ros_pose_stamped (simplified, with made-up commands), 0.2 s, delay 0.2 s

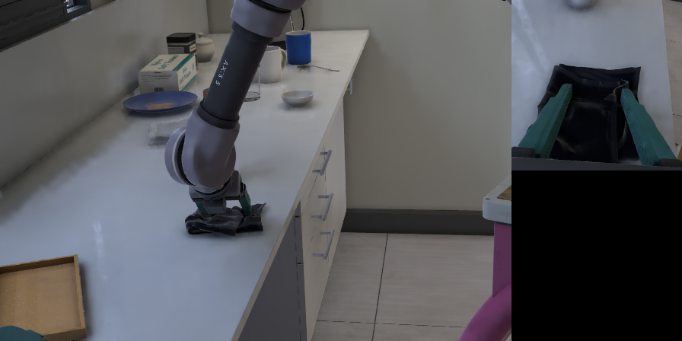R 850 52 839, 36 -66 -66, -87 -50 2, 60. Camera -44 1128 1394, 57 -75 -33, -81 -59 -6
pose: {position: {x: 0.8496, y: 0.0515, z: 0.8393}, orientation: {x: 0.791, y: -0.452, z: 0.353, w: 0.214}}
gripper: {position: 0.0603}

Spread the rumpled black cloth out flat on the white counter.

pose: {position: {x: 0.8445, y: 0.0505, z: 0.8514}, orientation: {x: 0.791, y: -0.452, z: 0.351, w: 0.214}}
gripper: {position: 0.0602}
